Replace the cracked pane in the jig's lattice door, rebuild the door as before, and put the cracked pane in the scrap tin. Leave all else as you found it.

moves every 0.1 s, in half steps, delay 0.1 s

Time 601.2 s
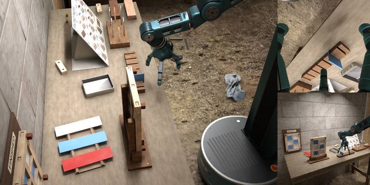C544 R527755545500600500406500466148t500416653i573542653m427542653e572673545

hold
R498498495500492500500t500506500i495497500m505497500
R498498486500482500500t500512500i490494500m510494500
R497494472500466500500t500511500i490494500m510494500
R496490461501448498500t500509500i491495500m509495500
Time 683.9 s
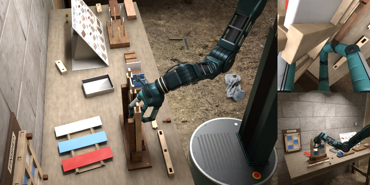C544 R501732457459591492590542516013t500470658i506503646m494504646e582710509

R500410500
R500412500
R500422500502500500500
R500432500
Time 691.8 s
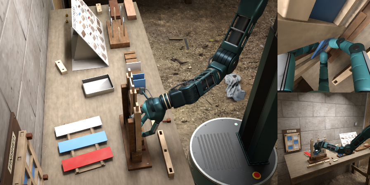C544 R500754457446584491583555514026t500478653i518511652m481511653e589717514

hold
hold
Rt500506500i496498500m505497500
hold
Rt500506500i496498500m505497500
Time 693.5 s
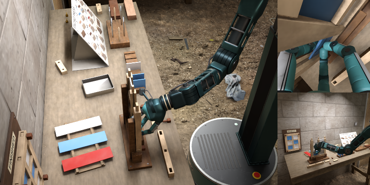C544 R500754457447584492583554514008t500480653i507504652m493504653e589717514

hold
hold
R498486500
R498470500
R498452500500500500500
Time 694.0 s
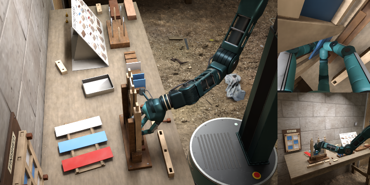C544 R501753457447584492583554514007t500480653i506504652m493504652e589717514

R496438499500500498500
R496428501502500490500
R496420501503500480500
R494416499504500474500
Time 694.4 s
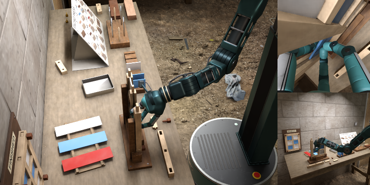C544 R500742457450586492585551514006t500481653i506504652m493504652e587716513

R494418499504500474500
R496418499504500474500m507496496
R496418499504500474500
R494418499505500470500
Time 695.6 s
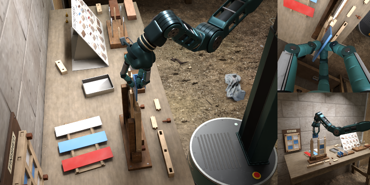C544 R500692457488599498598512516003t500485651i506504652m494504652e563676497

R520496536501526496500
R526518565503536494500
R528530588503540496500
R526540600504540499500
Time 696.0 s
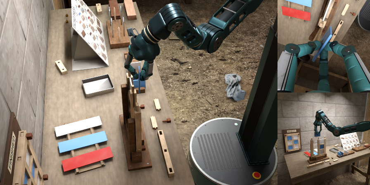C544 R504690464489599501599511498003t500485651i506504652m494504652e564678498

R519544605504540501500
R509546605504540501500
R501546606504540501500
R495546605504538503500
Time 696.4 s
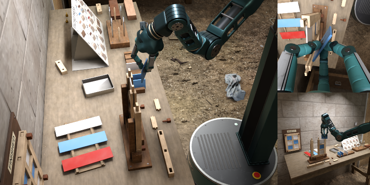C544 R508699485490599505595511470003t500485651i506504652m494504652e565692506

R489548604504536503500
R485548603503538505500
R481550602501538504500
R478552598501538504500
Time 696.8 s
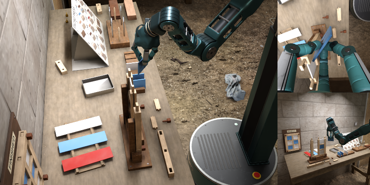C544 R506709507490599509583514446003t500485651i506504652m494504652e565702517

R476554595501538504500
R476558593499536504500
R475562591499536504500
R477568587500536502500
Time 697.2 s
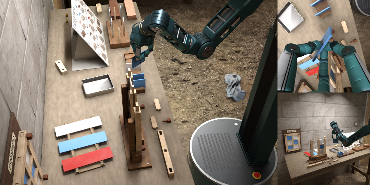C544 R501720527490599512565516426003t500485651i506504652m494504652e565708528

R478572584498536502500
R481578578496534501500
R486582575498534502500
R490586571498532500500
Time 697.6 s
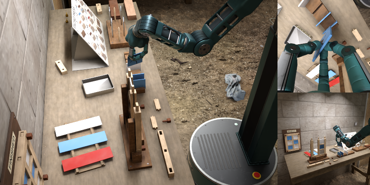C544 R497735545492599512544514411003t500485651i506504652m494504652e566711538

R493588566496530497500
R497584556494524497500
R500572549496520497500
R500552535498514498500
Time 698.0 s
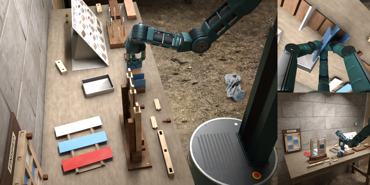C544 R495755560497599510522511403003t500485651i506504652m494504652e565713546

R501534520498508498500
R501514508
R501504504500502500500
hold
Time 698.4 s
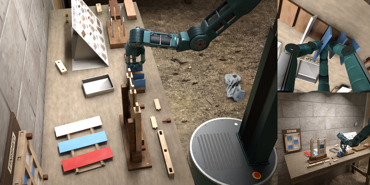C544 R496761564498600509517510402003t500485651i506504652m494504652e565712548

hold
R498508498
R498518498498498498500
R498524498
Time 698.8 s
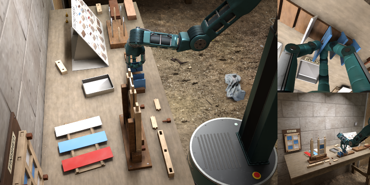C544 R496762564498600510516510402003t500485651i506504652m494504652e565712548

R500522500498500500500
R500520500
R500520500
R500520500
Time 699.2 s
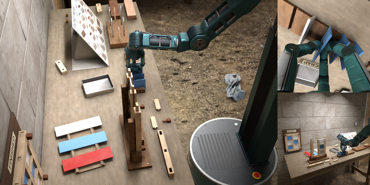C544 R495767564499600508517508402003t500485651i506504652m494504652e565712548

R500516500
R500510500
hold
hold
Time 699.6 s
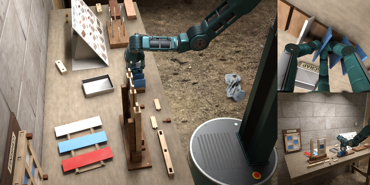C544 R495770564499600508517508402003t500485651i506504652m494504652e565712548

hold
Ri495497497m506497497
Rt500499500i502501499m499501499
Rt500495501i509505501m491505500
Rt500494501i512507501m488507500
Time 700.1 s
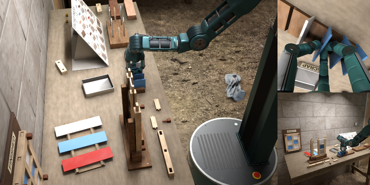C544 R495770564499600508517508402008t500483652i509505651m491505652e565712548

hold
hold
Ri502501500
hold
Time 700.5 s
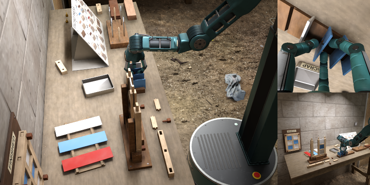C544 R495770564499600508517508402026t500479653i518511653m482511652e565712548

R500494500
R500480500
R500466500
R500454500
R501456494
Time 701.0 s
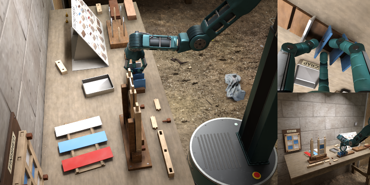C544 R495765564499600508517508402026t500479653i518511652m481511652e565712548

R503466484
R507478469
R508488453502500500500
R510500453
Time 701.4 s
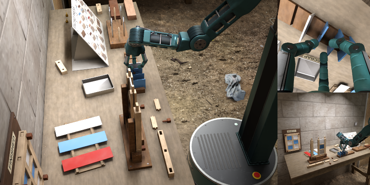C544 R496759561499600508517508402026t500479653i518511652m481511652e565712546

R508508465502500500500
R503510480
R501506492
hold
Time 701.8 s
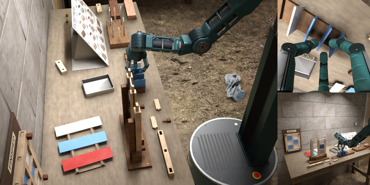C544 R498760553499600510517510402026t500479653i518511652m481511652e566712542

hold
R500514502t500505500i496498500m504498500
R500528502
R500538502t500505500i496497500m504498500
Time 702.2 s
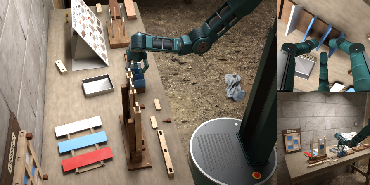C544 R497761553499600510517510402025t500480653i518510652m482510652e566713543

R500538500500500502500t500505500i495497500m504498500
R502534500t500505500m504498500
R502526500t500505500i495497500m504498500
R500512500t500505500i495497500m504498500
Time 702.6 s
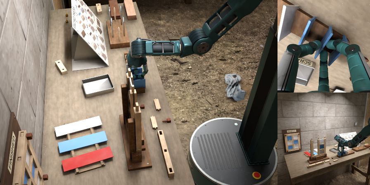C544 R498769553498600509517510402011t500487653i512507653m487507652e567713543

Rt500500499i500500499m504497500
Rt500500499m505497500
Rm505497499
Rt500503499i498499500m502499499
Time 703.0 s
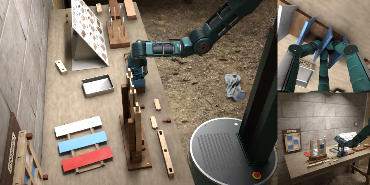C544 R498770553498600509517510402008t500486653i511506652m491505653e567713543

R500500500t500507497i493496497m505497496
Rt500508496i492495496m506496495
Ri494496497m506496496
Rt500507497i496498498
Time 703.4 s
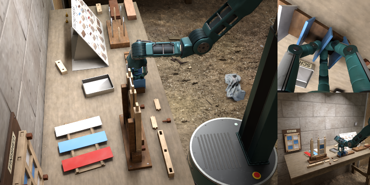C544 R498770553498600509517510402004t500487653i508505651m492504652e567713543

Rm504497498
Rm504497498
R500498500
R500484500m504496498
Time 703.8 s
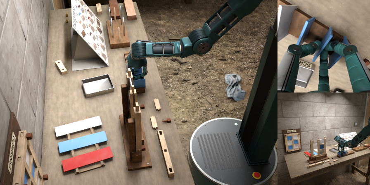C544 R498770553498600509517510402004t500487653i508505651m493504652e567713543

R500466500m504496498
R500446498500496500500i497497499m504496498
R501432494500490500500i497497498m503496497
R501422480502478502500i497496498m503496497
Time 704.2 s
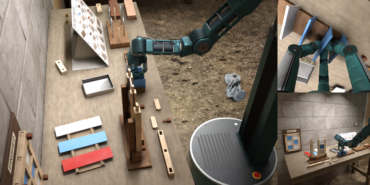C544 R498764553498600509518510402004t500487653i508505651m493504652e567713543

R504420462502466502500i497496498m503495498
R508424439500460502500i498496498m503495498
R511426421500460500500i498496498m503495498
R515432411500462500500i498496498m503495497
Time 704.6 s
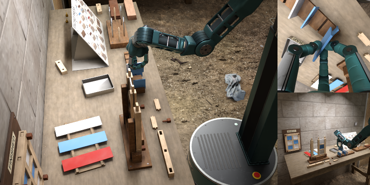C544 R499746544494599509541511410004t500487653i508505651m493504652e569714538

R517436408500464498500i498496498m502495497
R519438408498468498500t500508496i498496498m502495497
R519438408498470498500i498496498m502495498
R521440408498470498500i498496498m502495498
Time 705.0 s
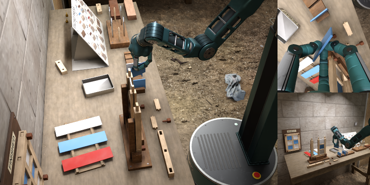C544 R502732524492599507563510423004t500487653i508505651m492504651e569711528

R522440406498470498500i498496498m502495498
R520438406496470497500i498496498m502495498
R519438408496470497500i498496498m502495498
R519438408498468498500i498496499m502495499
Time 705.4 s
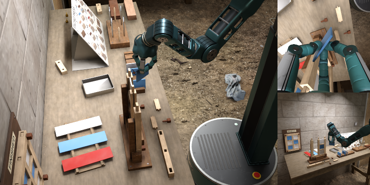C544 R507719505493600504578508438004t500487653i508505651m492504652e567704517

R519440408498468498500i499496499m502495499
R515438407496468497500i499496498m502495498
R511438407496466497500i498495498m502495497
R505438408498462500500i499495499m502495498
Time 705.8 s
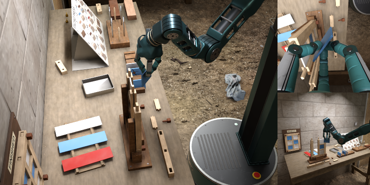C544 R510706485494600501590506458004t500487653i508505651m493504652e566694506

R497440406498456500500i499495498m502495498
R484448412498452502500i499495498m502495498
R471456420498450502500i499495498m502495498
R460472439499454504500i499495499m502495498
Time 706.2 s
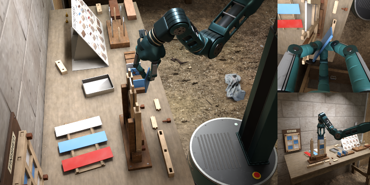C544 R509695466494600499599506489004t500487653i508505651m492504652e565681498

R453486456501462506500i499495499m502495498
R460496473501472506500i499495498m502495498
R472498485501482504500i499495498m502495498
R485500495500492502500i499495498m502495498
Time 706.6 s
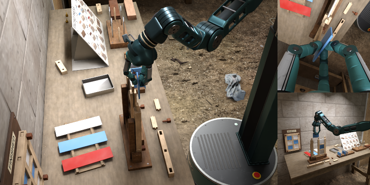C544 R501692457492600499599509513004t500487653i508505651m492504652e563674497

Ri499495499m502495498
Ri499495499m502495498
Ri499495499m502495498
R500502500i499495498m502495498
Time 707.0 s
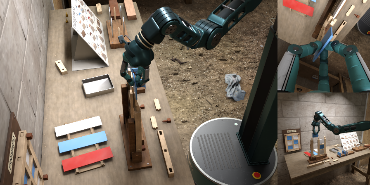C544 R499692457491600498598509516004t500487653i508505651m492504652e562673498

R498512500502498502500i499495498m502495498
R498524500502496502500i499495498m502495498
R500534500i499495499m502495498
R500536500i499495499m502495498
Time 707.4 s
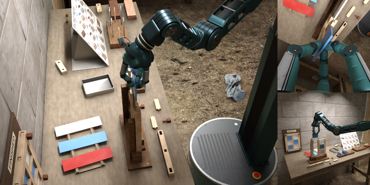C544 R499694457490599499598510518004t500487653i508505651m492504652e562675498

R500532500i499495499m502495498
R500526502502500500500i499495498m502495498
R500518500i499495498m502495498
R500514500i499495498m502495498
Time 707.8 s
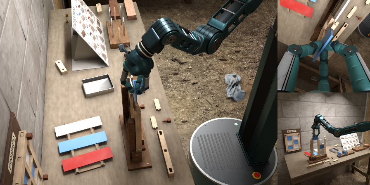C544 R499701457490599499598510518004t500487653i508505651m492504652e563680499

R500508500i499495499m502495498
Ri499495499m502495498
Ri499495498m502495498
Ri499495498m502495498
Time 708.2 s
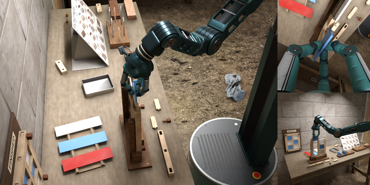C544 R499703457490599500598510518004t500487653i508505651m492504652e564681499

R500502500i499495498m502495498
R500516500i499495499m502495498
R500536500500500502500i499495499m502495498
R502556500498500512500i499495499m502495498
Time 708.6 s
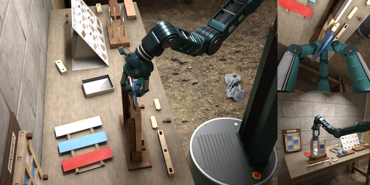C544 R499704457490599500598510518004t500487653i508505651m492504652e564681499

R504570501496500524500i499495498m502495498
R506576501495500530500t500507497i495497497m506497497
R504576501495500530500
R502576500495500528500
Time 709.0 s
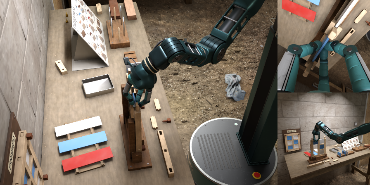C544 R499719457474596497595526518004t500486653i508504651m492504652e574700504

R502578502496500526500
R502580500495500528500
R500580500495502528500
R500582500496502524500
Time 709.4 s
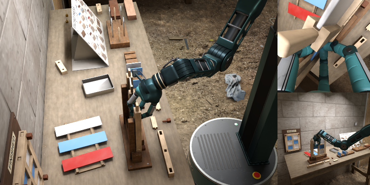C544 R500733457458591494589542517005t500484654i507504650m493504651e581710509

R498578500497500518500
R496570499498500510500
R494554499
R492538501
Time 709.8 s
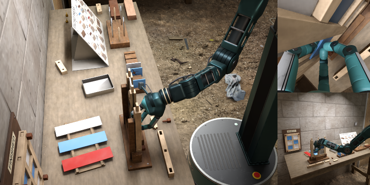C544 R500748457447585492583553516006t500482655i507504650m493504651e588716513

R492526501500500502500
R492514501
hold
hold
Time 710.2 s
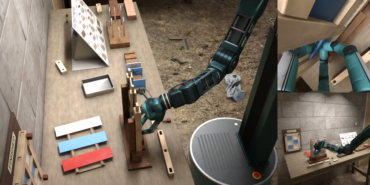C544 R500753457447584492583554516006t500482655i507504650m493504651e588717514

R496502499500500500500
hold
R496502499
hold
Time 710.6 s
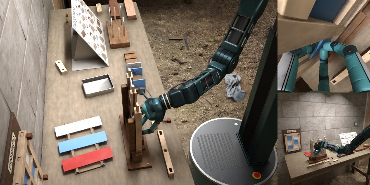C544 R500753457447585492583553516006t500482655i507504650m493504651e588717514

hold
R500500500500500500500
hold
hold
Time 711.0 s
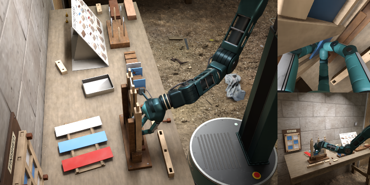C544 R501754457448585492583553516006t500483655i507504650m493504651e588717514

hold
hold
R500500500500500500500
hold
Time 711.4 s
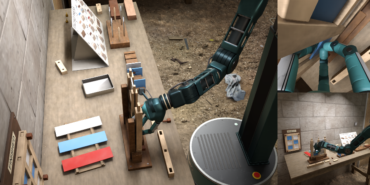C544 R501754457448585492583553516006t500483655i507504650m493504651e588717514

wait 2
Rt500511495
Rt500506496i501501500m500500499
Rt500500498i508504502m493504501
Rt500496498i511507502m489507501
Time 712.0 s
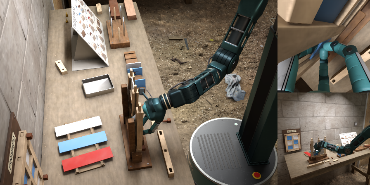C544 R501754457448585492584552516006t500483654i507504650m493504651e588717514

Rt500496499i511506502m488507502
Ri507504501m493504501
Ri503502501
Ri501500500
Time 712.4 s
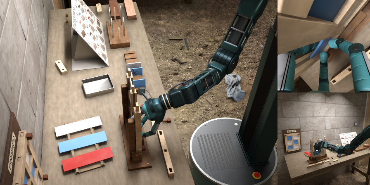C544 R501754457448585492583553516026t500479653i519511652m481511653e588717514

R498496500
R494482501499502504500
R492466501
R502458500
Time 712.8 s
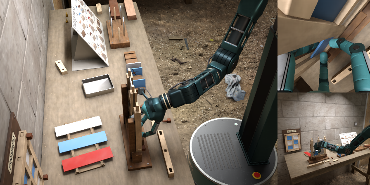C544 R500752457447584492583554516027t500479653i519511652m481511653e588717514

R514456502
R533460508500502500500
R549464512
R555476521496502499500
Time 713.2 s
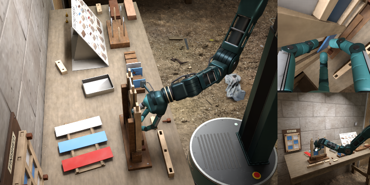C544 R503743457446584492583554515027t500479653i519511652m481511653e590718514

R553492535494502499500
R550514553496502497500
R548532567499502496500
R539548582499502492500
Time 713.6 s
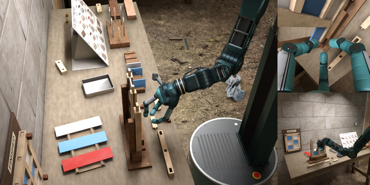C544 R514741464447584490583554512027t500479653i519511652m481511653e597724522

R532554588501500492500
R523556595504500490500
R518554596504500488500
R514552598504500487500
